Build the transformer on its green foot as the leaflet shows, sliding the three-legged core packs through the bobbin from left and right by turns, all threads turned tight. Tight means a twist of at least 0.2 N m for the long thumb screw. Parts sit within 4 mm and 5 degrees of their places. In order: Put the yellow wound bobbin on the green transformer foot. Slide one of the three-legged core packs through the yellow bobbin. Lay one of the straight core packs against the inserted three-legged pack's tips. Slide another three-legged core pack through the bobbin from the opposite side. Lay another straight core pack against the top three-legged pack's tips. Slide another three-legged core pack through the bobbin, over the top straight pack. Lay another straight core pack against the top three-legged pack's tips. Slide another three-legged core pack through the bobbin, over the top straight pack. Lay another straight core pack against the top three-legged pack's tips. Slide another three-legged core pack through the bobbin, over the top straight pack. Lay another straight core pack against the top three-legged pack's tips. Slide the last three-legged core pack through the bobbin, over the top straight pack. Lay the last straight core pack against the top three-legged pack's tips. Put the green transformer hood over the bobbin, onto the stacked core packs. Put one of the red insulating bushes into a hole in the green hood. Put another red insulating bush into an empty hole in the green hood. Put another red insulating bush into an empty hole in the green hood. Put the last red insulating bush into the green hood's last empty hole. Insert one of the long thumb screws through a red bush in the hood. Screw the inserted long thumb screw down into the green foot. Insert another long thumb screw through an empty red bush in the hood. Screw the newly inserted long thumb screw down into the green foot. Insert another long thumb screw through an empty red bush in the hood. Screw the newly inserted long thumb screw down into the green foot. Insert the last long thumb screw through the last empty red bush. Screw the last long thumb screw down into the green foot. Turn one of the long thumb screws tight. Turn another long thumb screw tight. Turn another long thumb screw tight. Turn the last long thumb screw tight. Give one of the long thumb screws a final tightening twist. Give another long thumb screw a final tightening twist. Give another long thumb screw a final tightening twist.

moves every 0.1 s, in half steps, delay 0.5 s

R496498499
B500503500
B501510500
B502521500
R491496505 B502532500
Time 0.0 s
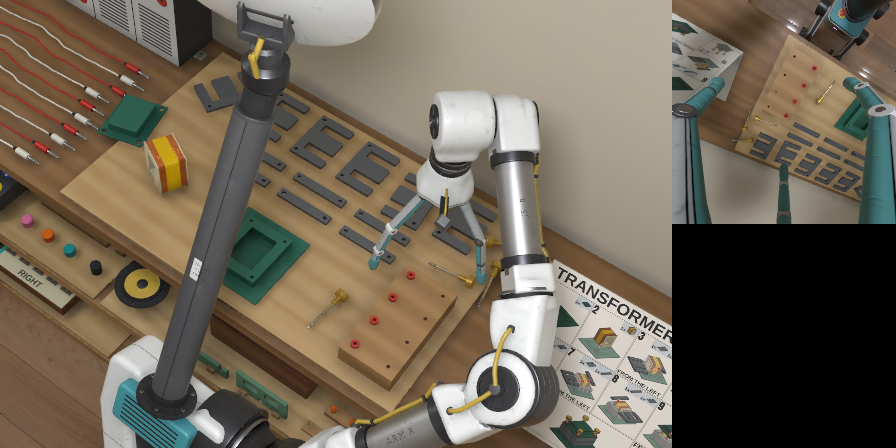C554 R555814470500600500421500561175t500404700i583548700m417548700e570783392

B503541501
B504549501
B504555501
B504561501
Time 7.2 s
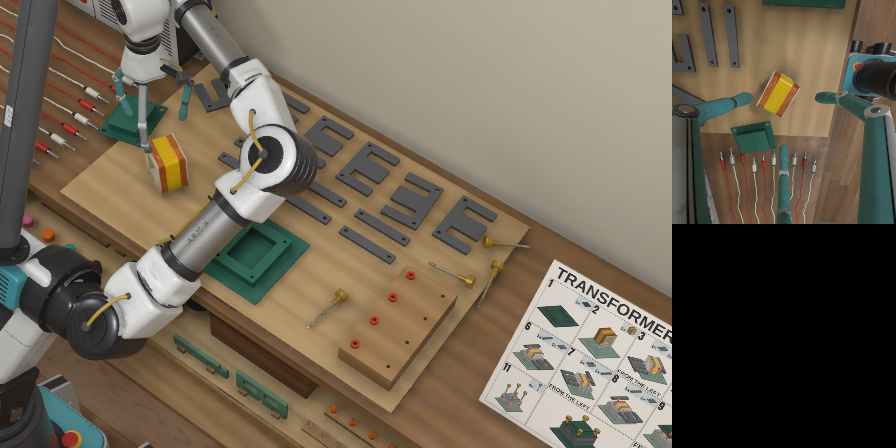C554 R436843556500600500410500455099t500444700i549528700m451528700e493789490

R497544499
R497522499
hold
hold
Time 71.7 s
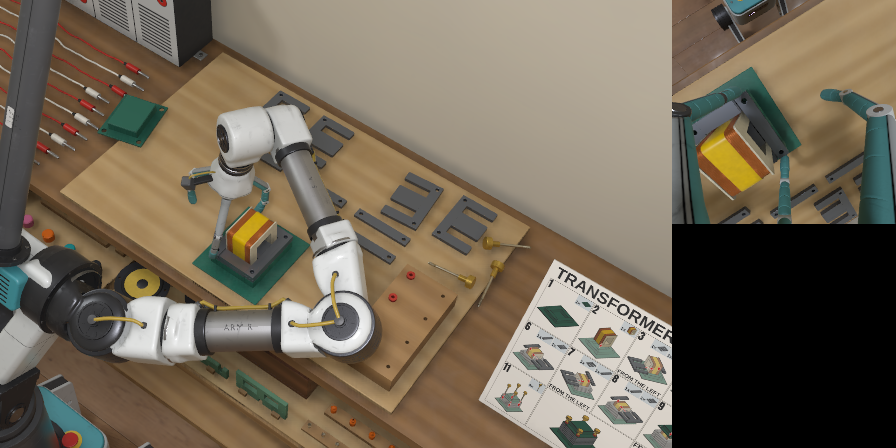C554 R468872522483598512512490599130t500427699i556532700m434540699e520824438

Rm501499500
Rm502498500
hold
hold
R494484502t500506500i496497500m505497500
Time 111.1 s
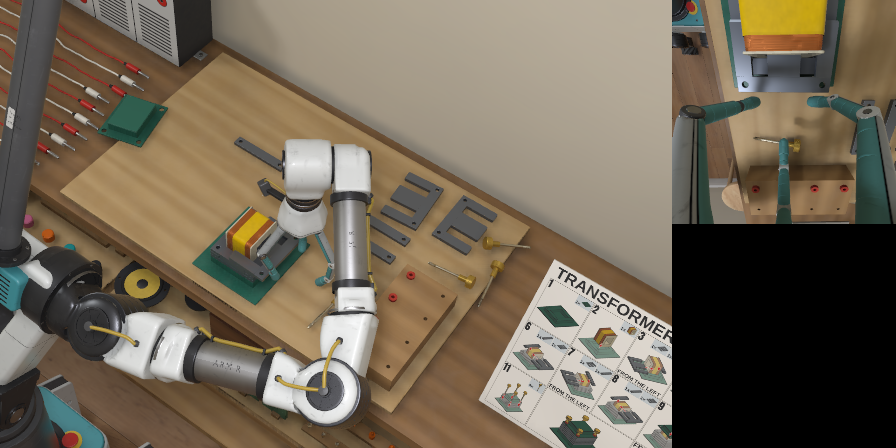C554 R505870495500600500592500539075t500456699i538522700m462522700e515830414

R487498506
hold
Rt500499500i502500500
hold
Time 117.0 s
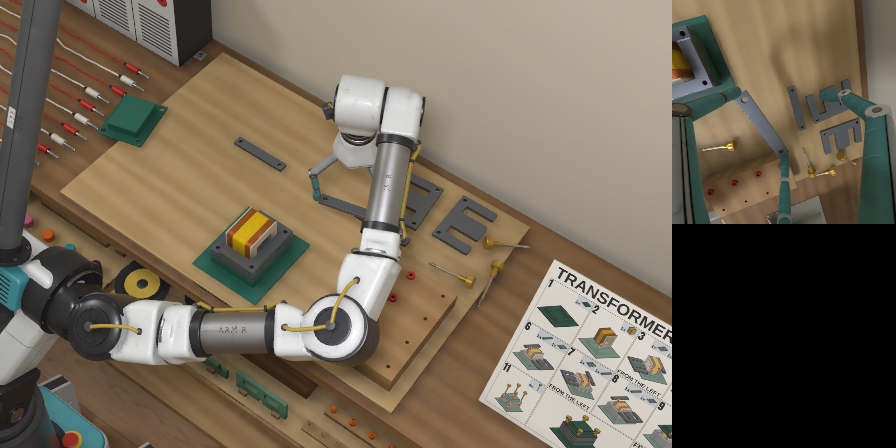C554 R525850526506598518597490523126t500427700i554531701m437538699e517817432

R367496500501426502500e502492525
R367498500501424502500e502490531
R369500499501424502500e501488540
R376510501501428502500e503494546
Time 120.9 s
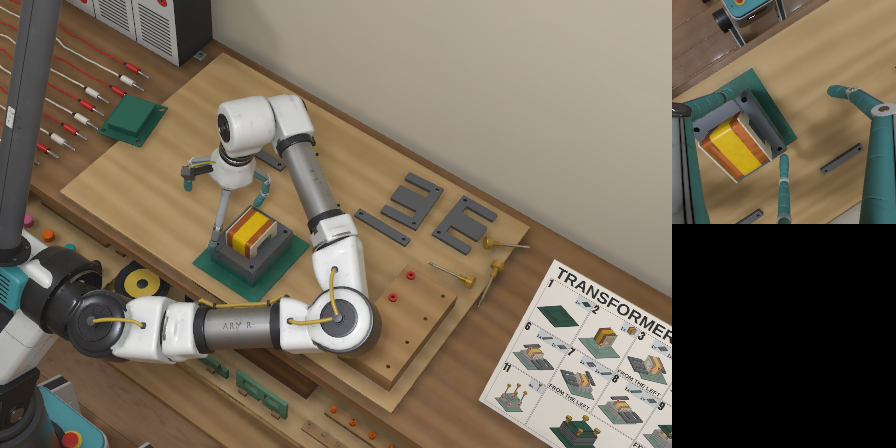C554 R468863523483598513514490598127t500430699i561535700m439535699e520820439

R568474509497580497500t500512500i490494500m511494500e493486485
R568484509497580497500t500512500i490494500m510494500e494488487
R568492509497580497500t500511500i490494500m510494500
R568494509496578499500t500505500i496497500m504498500
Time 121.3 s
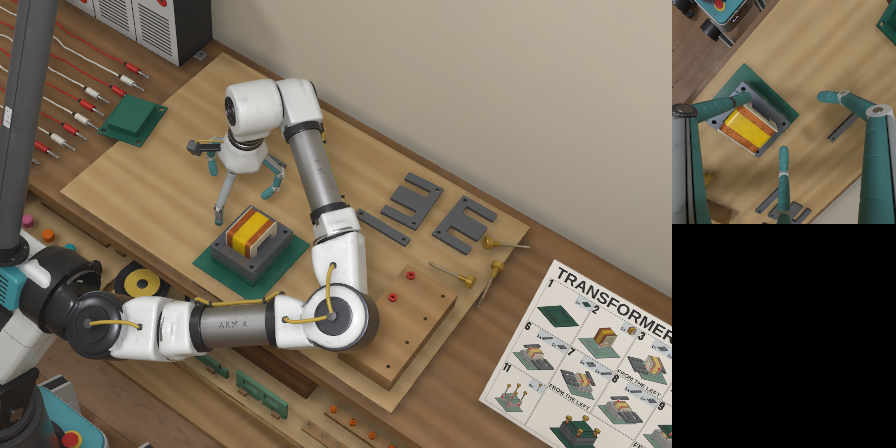C554 R477853524489598516548491587096t500446699i548528700m453527699e518816437

R569496511496578499500t500503500i495497500m504498500
R568498509496580499500t500503500m503498500
R569498511496580499500t500507499i491495498m508495499e499492509
R569498511498580501500t500501500i498499500m501500500e497490511
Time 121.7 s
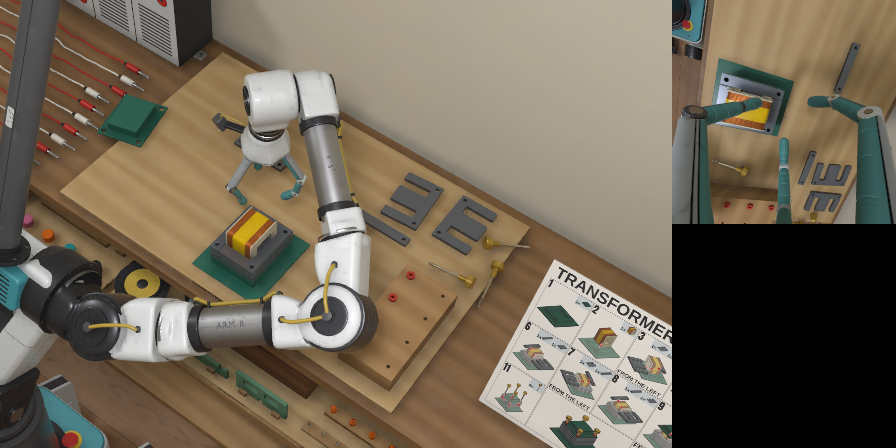C554 R491850526498599517583492555065t500462699i535520700m467519699e517813436

R571496510498580501500t500498500m498501500e497490511
R571496510498578501500m496502501e497488516
R571496510496578501500
R569498511496578501500
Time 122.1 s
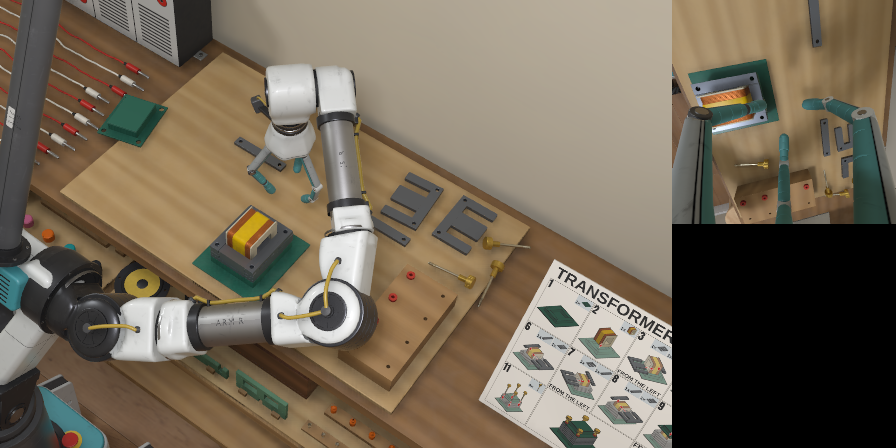C554 R504850527505599513599494511053t500468699i529517699m472516699e516812437

R571498510499580503500
R571498512499580503500
R571496510499580503500
R571496510499578503500e497490535
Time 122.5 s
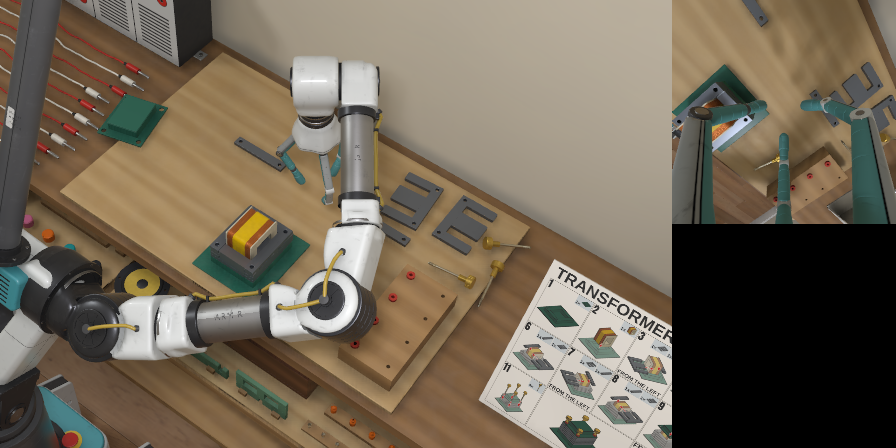C554 R517849529509599508593495464055t500466699i529517700m470517699e516809440

R571496510501578502500
R573496509501580502500
R573498509501580502500
R573498509501580502500
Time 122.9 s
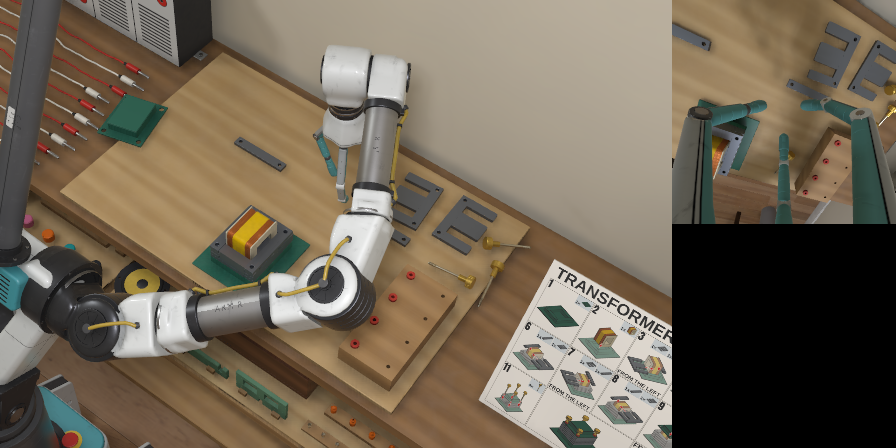C554 R530850530508600502566496425056t500466699i529517700m470517700e515808445

R573498509503578501500
R572496508503578501500
R572498508503578501500
R570500508503578501500
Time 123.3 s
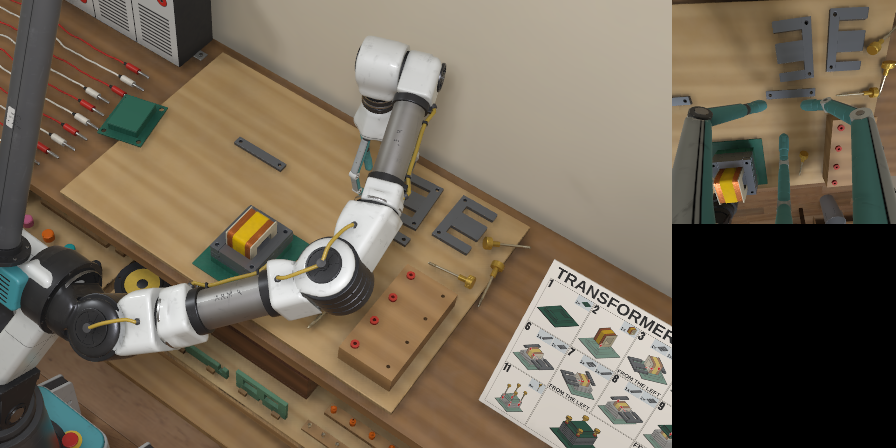C554 R543849532506600498524497403056t500466699i529517700m470517700e515806452

R570512508503580501500
R572528508504580499500
R572552508504580499500
R572572508504578499500
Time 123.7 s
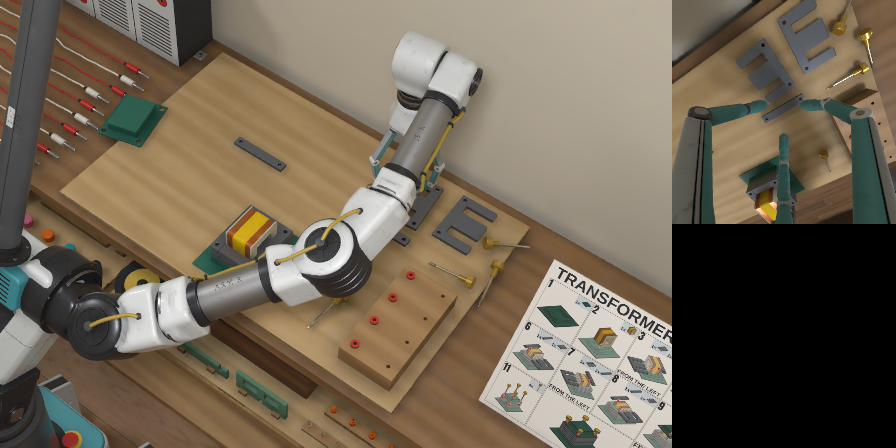C554 R556850533503600497476498403056t500466699i529517700m470517700e514806460

R566586508504572499500
R557588506504562499500
R537574503502544499500
R517552501501524497500
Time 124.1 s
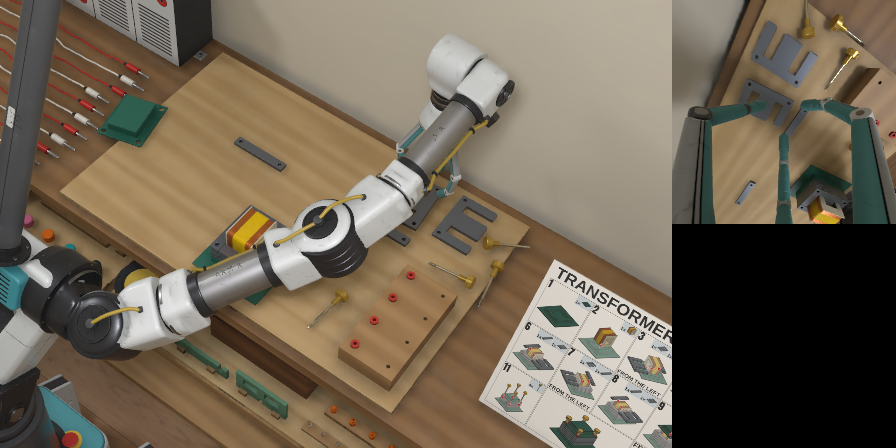C554 R569854535500600498434499425056t500466699i529517700m470517700e514809470

R502528499
hold
hold
R495498497500500500500
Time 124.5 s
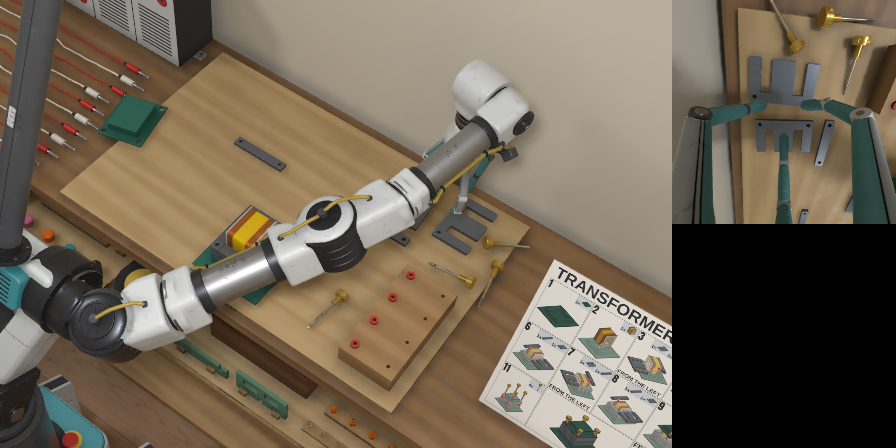C554 R580869536499600500410499456056t500466699i529517700m470517700e515817477

hold
hold
R493504498
R493510498
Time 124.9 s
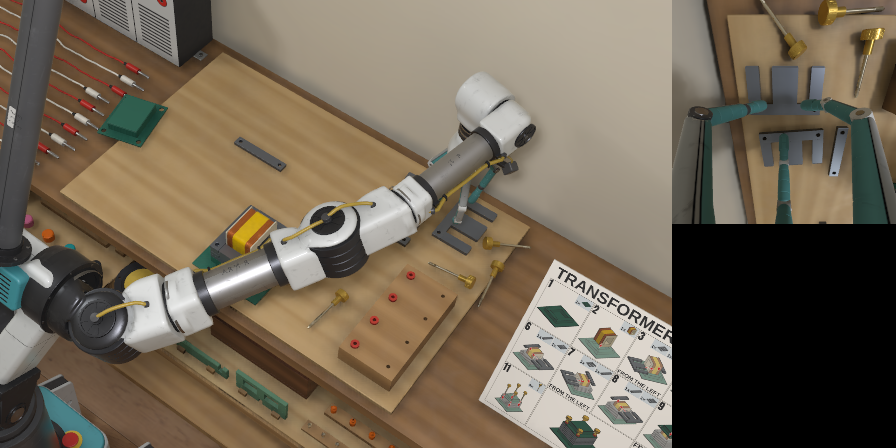C554 R581873537500600500409500459056t500466699i529517700m470517700e516819476

R493522498
R493530498
R493534498
R494532496502502499500
R495526497
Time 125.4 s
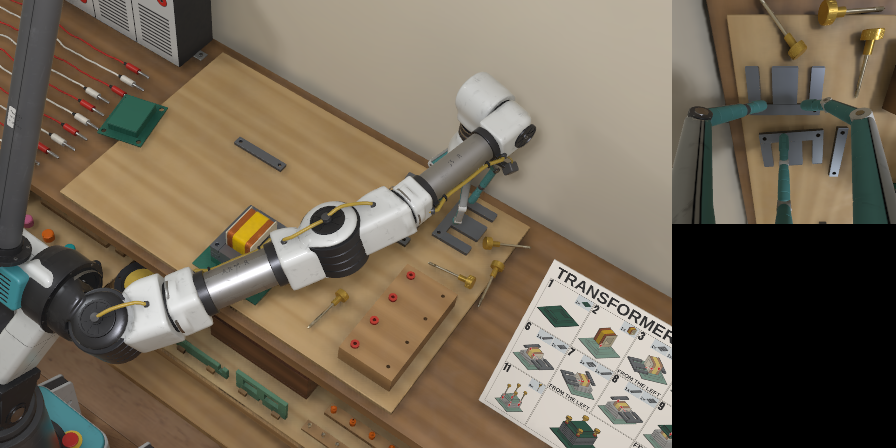C554 R581874537500600500409500459056t500466699i529517700m470517700e516819475

R495520497
hold
R496508499
Rt500502500i498500500m503499500
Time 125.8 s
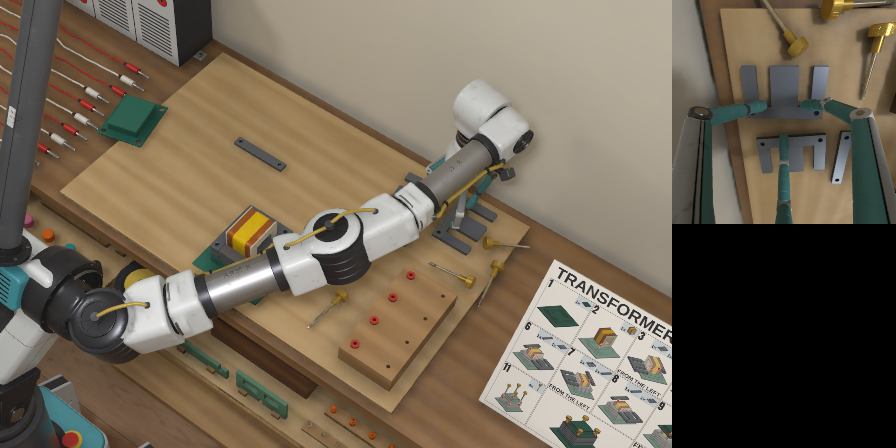C554 R580879536500600500409500459056t500466699i529517700m470517700e518822472

Rt500508500i493497500m507497500
Rt500511500i490496500m510495500
R497508499500500500500t500499500m510495500
R497508499i500501501m510495501
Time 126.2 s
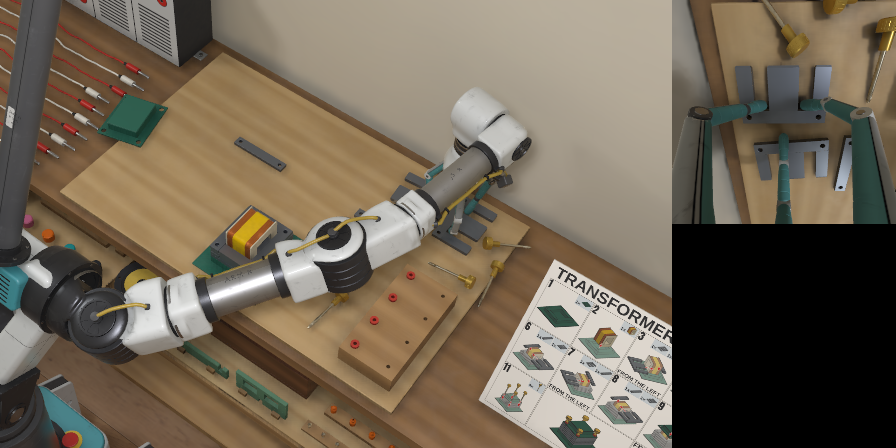C554 R580881536500600501408501460055t500466699i530516699m470516699e518823471

Rm510495501
Rt500523494i476487492m522487491
Rt500544484i451474476m544475474
Rt500555474i436464460m554469459
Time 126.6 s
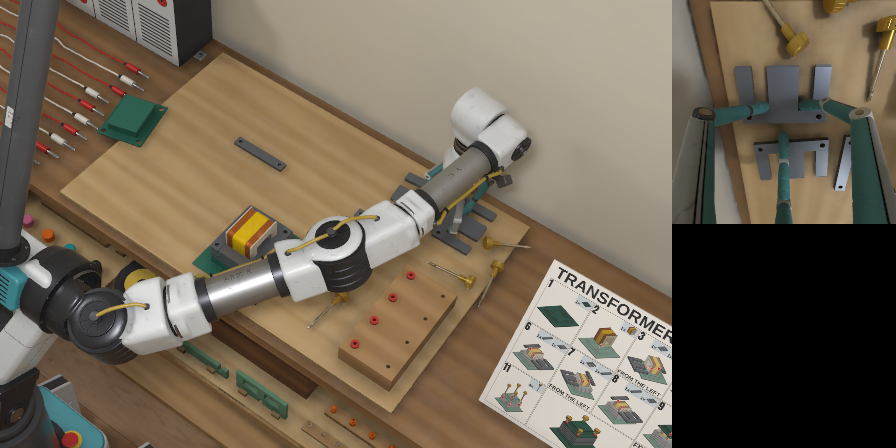C554 R580882536500600501408501460043t500471700i526514699m477513699e518823471

Ri438463461
Rt500551476i439463462m552468461
Rt500550477
hold
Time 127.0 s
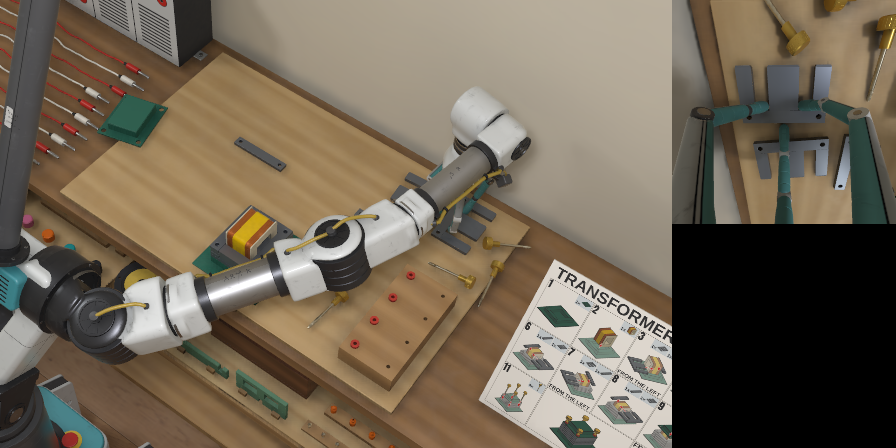C554 R580882536500600500408500460033t500473698i524514698m488508698e518823472

hold
R491490497
R485472492e498484494
R479438488
R474400485
R475372489i439463461m551469463
R473364496
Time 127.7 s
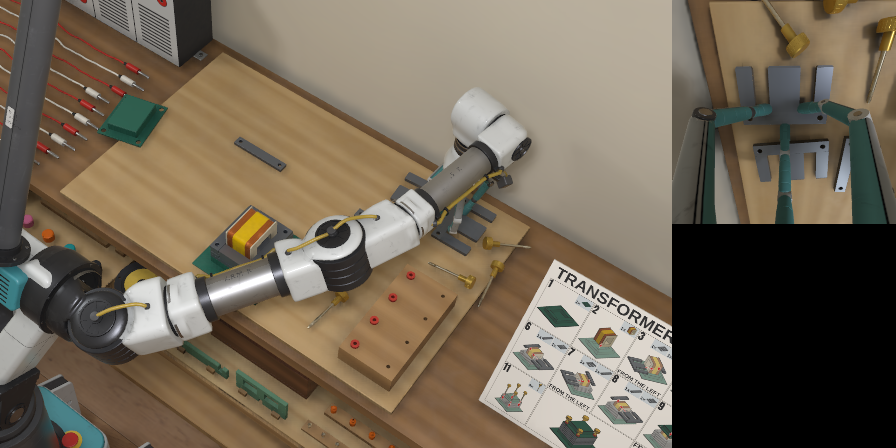C554 R580882536500600500408500460031t500475697i523514697m489508697e518823472

R451376497
R421398497
R390436492497500499500
R373468492
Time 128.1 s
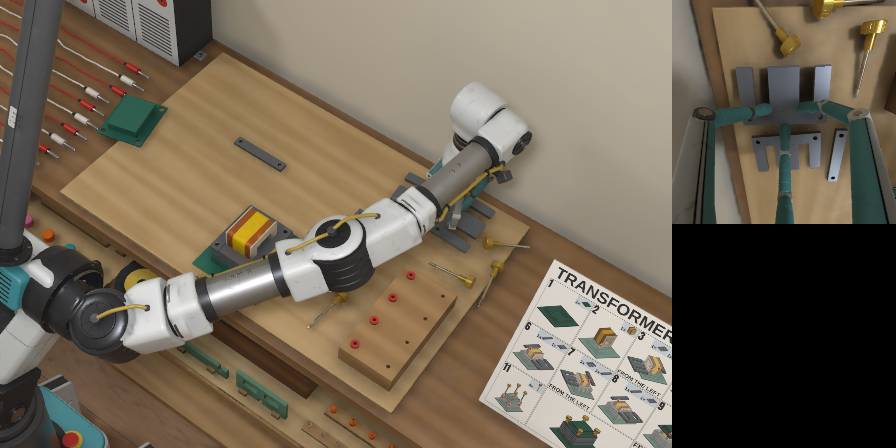C554 R578872534500600501408500460031t500475697i524514698m490508696e516816469

R362490491497500499500
R358494492497500499500
R358494492m550469464e503500451
R357496495e499494465
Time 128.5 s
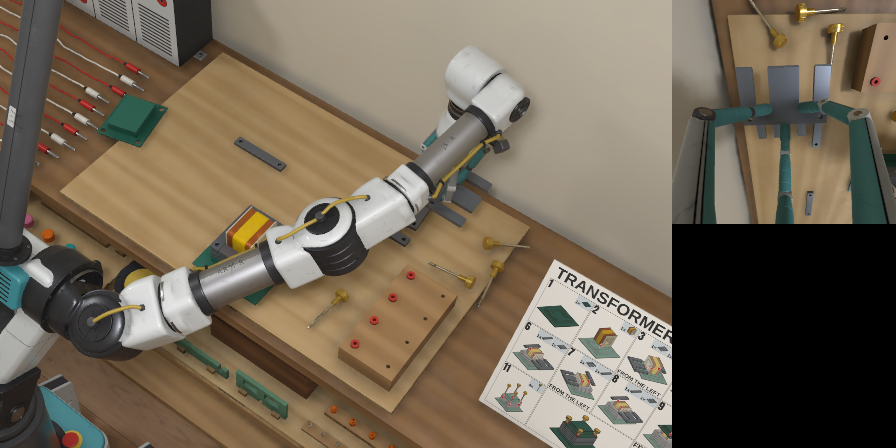C554 R569852534500600501408500460031t500475697i524513698m490508696e514807465

R359496494498500501500
R359496494
R359496494498500501500
R359496494496500501500
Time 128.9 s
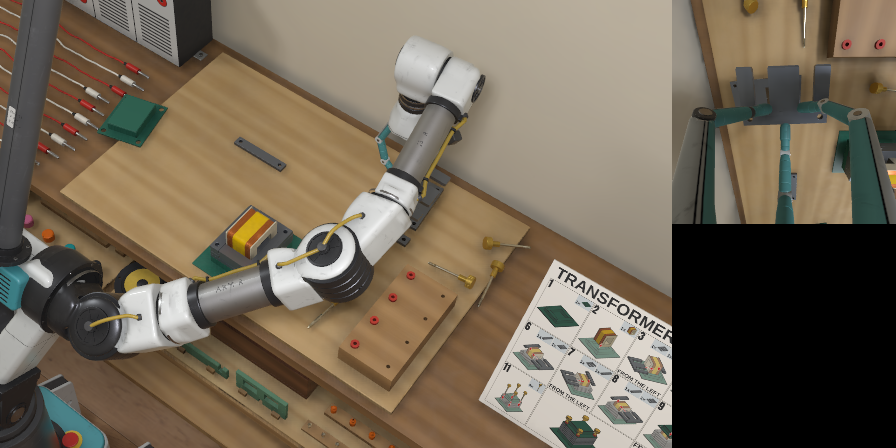C554 R546850533502600499408501460031t500475697i524513698m490508696e515806452

R359496494496500499500
R360494496e489478512
R359494494e487476519
R359494494e484472522
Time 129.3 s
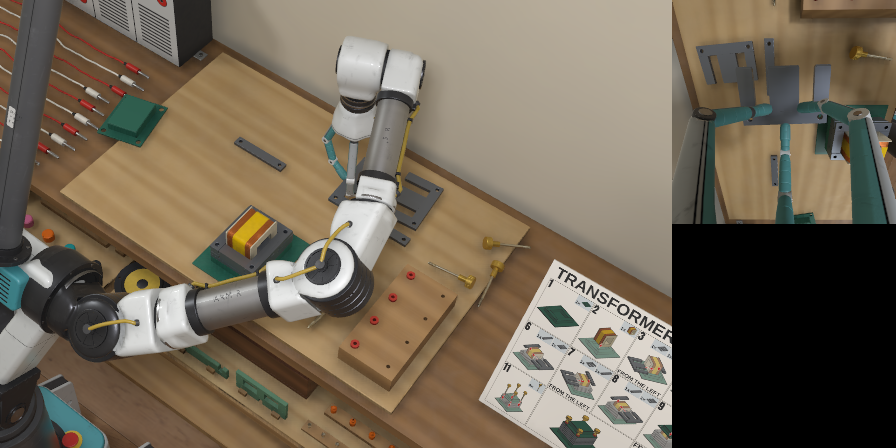C554 R522850532502600499408502460031t500475697i524513698m490508696e514804447

R361496494498500501500e484472527
R361498494
R363504495497500499500
R374514494t500551476i439462460m550469465e491492554
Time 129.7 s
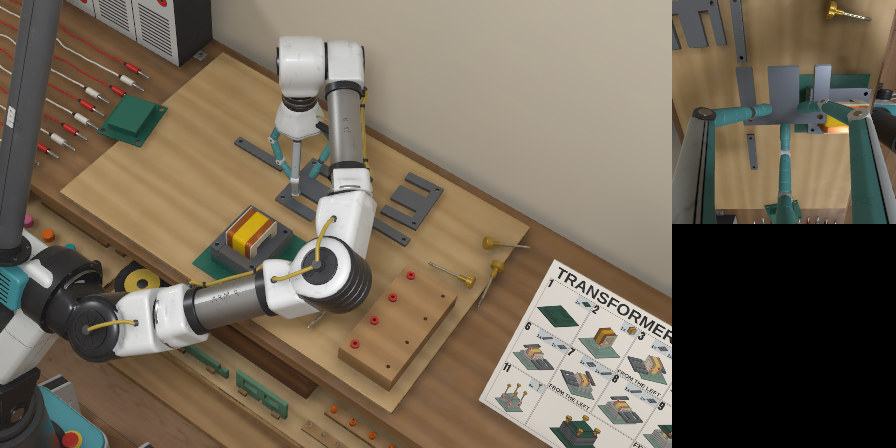C554 R498850531503600497408502460031t500475697i524513698m490508696e512801449

R411546494
R454574494
R492572490
R508550487
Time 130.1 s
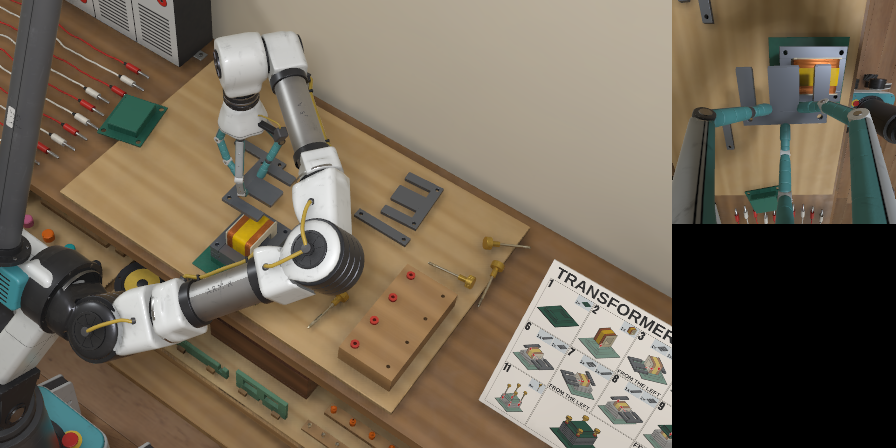C554 R474851530504600497408502460031t500475697i524513698m490508696e508795454

R509522489
hold
hold
R498494501497500499500m549470466
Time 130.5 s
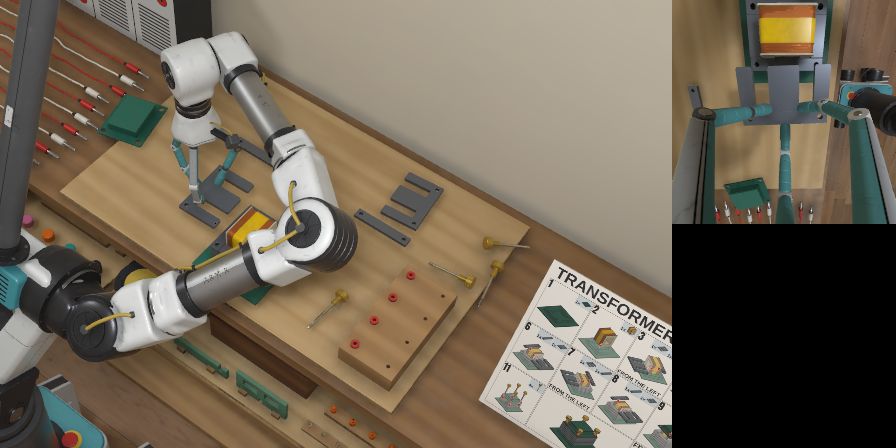C554 R460860529504600496408502460031t500475697i524513698m490508696e510798460

hold
hold
hold
R497498499
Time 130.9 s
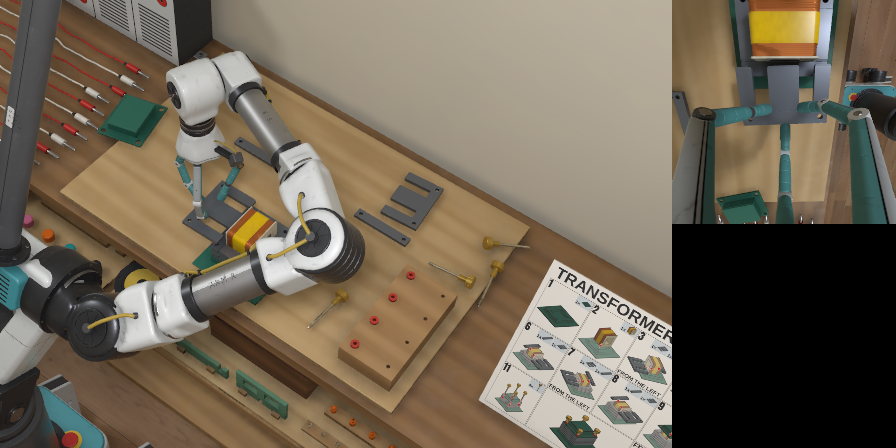C554 R462865527504600496408502460031t500475697i524513698m490508696e511800459

R497502499499502498500
R499506496
R499508496499504498500
R501506496
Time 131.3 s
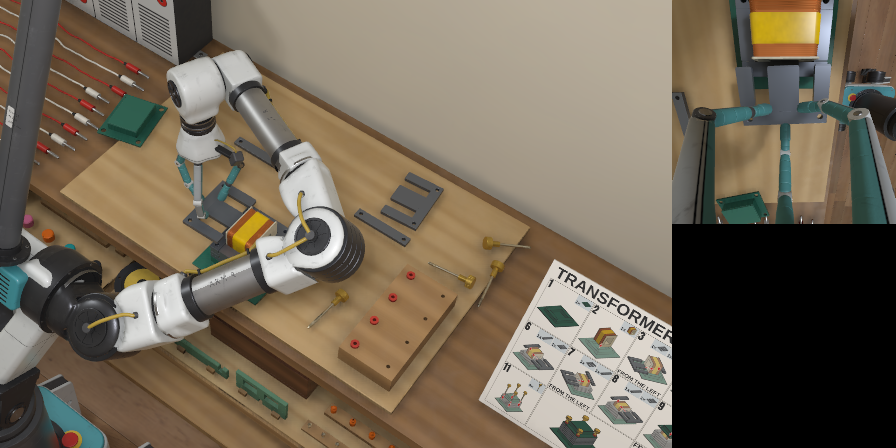C554 R462865527504600495408501460031t500475697i524513698m490508696e511800459

R501504496499504498500
R504500494
R506498492
R506498492
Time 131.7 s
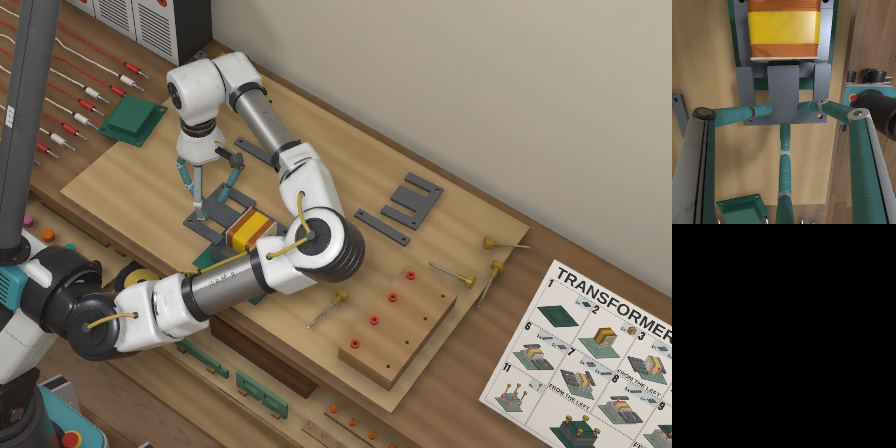C554 R462866527504600495408502461031t500475697i524513698m490508696e511800459

R506498492m548470467
hold
hold
hold
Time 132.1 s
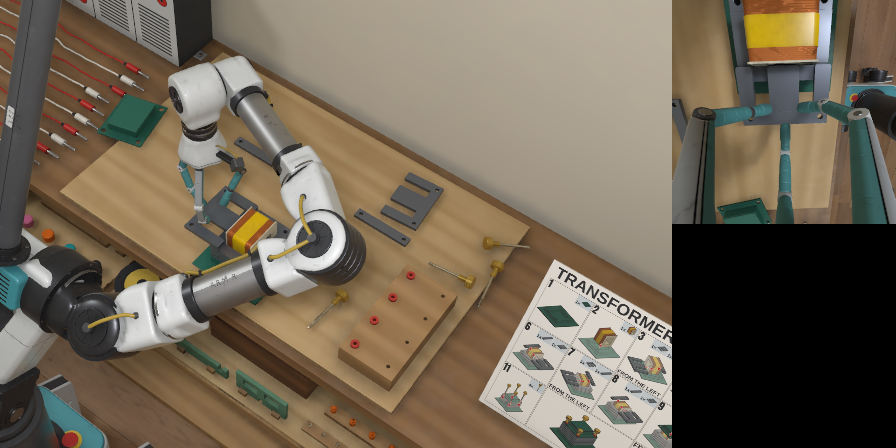C554 R463867526504600495407502463031t500475697i524513698m490508696e512801458

hold
R503494497
R509494491
R520494483501500497500
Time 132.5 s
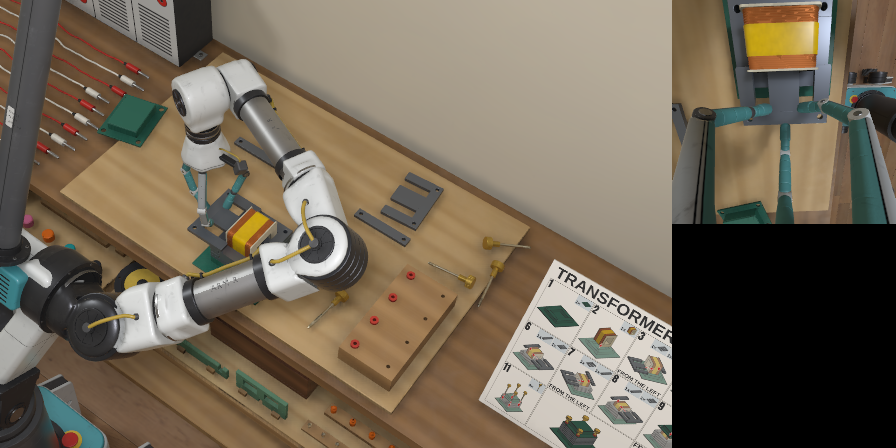C554 R465868525504600495407502462031t500475697i524513698m490508696e512802457

R527494478i438462459m548471468
R525494479
R520498483500500500500t500540484i451470473m538477479
Rt500514496i482489494m514491495
R503498495t500499500i501500500m500499500
Rt500499500i501500500m500500499
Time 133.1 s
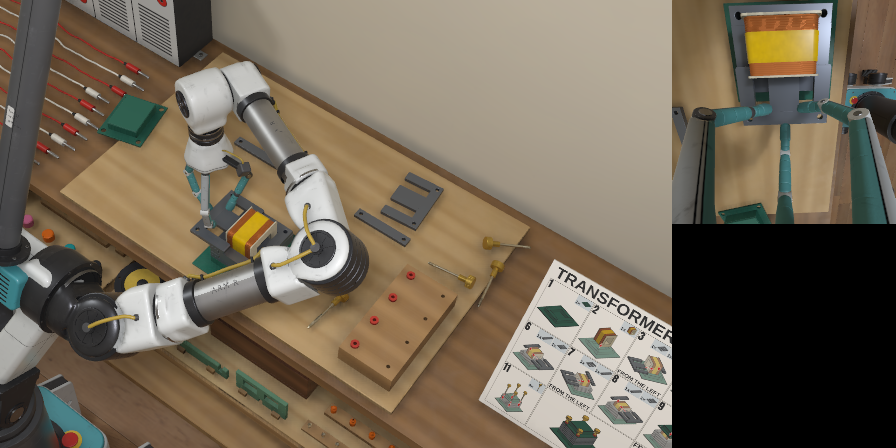C554 R467868524505600495407503462031t500475697i524513698m490508696e513803453

Rt500498500i501500500m500500499
R496498499t500499500i501500500m499500500
Rt500498500i502501500m499501500
Rm499501500
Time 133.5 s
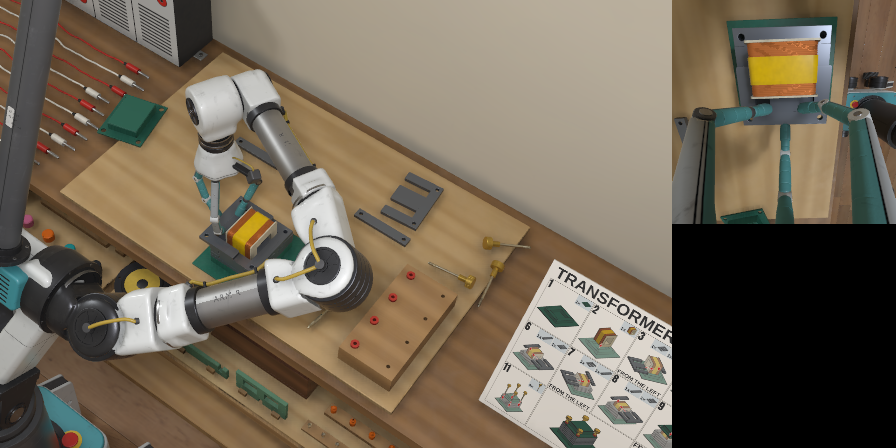C554 R471868521504600496407502462033t500474697i524514698m488509697e514805449

Rt500498500
Rt500499500i499500500
R497496499t500499501m494503501
R497484499t500500501i499500501m488505502
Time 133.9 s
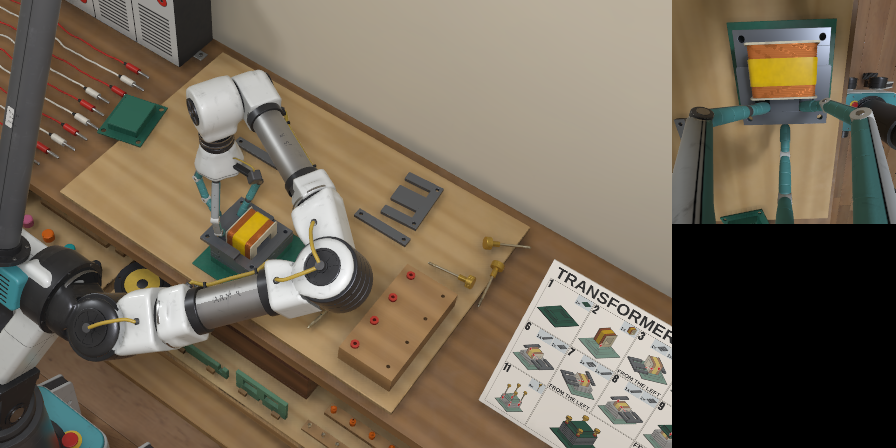C554 R471868521505600496407503462040t500470698i528515698m486510697e514805450

R496472501t500498501i501501501m488505502e499492490
R491472505503498501500t500492501i507504501m486507501
R480480511506496504500t500488501i510506501m487507501
R456492527506496506500i509505500
R438500542506496506500t500495500m495503500
R445512537504496505500
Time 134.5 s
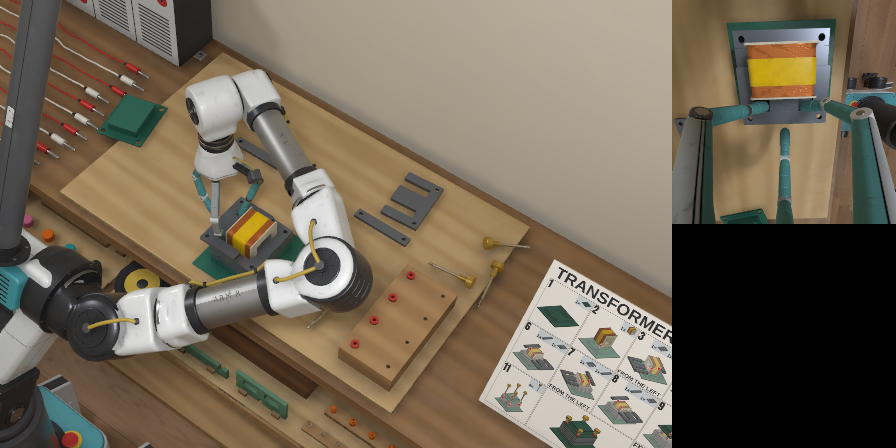C554 R471866521505600496407503462049t500468699i528516699m475515699e514804449

R467522522m499500500
R489520504
hold
hold
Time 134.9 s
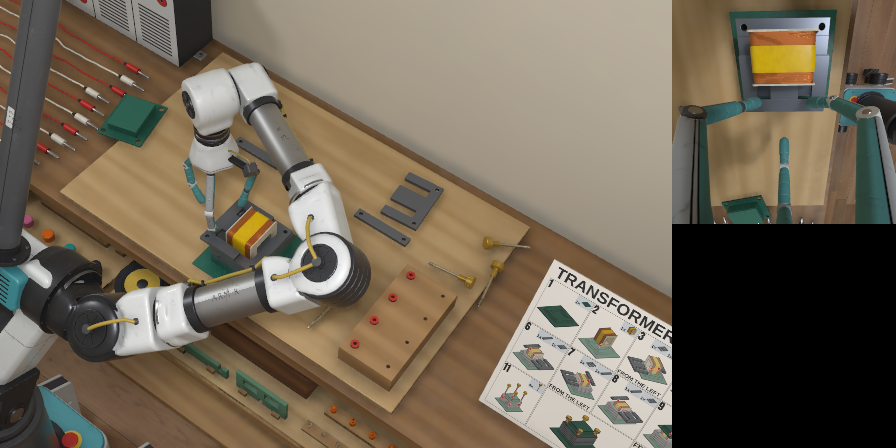C554 R465864525502600499408501461074t500457700i538522699m463522700e513802453

hold
hold
R503498497
R510498492500502500500
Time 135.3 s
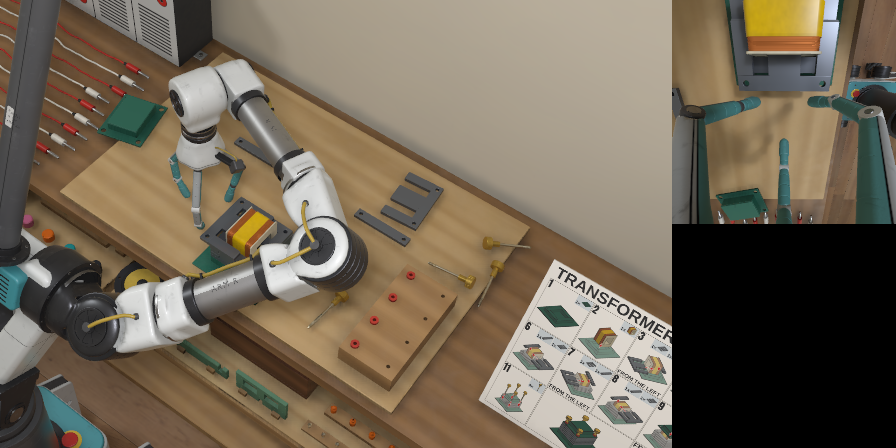C554 R461868528500600500409500459076t500456699i538522699m462522700e513803456

R520498485e508510468
R525498479
R525498479
R520500483
R513500489
